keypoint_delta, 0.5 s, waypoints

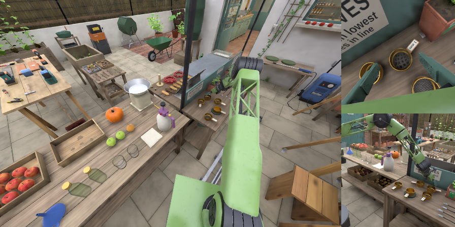R 457 815 1054, -28 82 50, 88 0 48, 104. Camera 915, 0 74 67, 100 0 0

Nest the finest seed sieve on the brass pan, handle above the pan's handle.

R495572513502499504503498501
